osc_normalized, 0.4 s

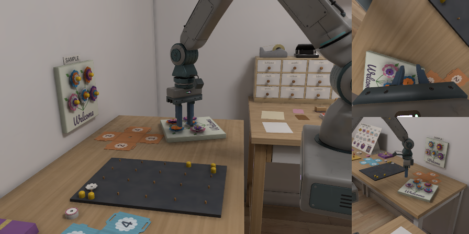R 534 -73 876, 1 0 -100, 58 82 0, 31. Base. Camera 199 814 1175, 37 -89 -28, -93 -38 -2

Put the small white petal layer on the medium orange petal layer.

[0.159, 0.563, 0.020, -0.004, 0.001, 0.039, 0.43, 0.000, 0.000, 0.000]
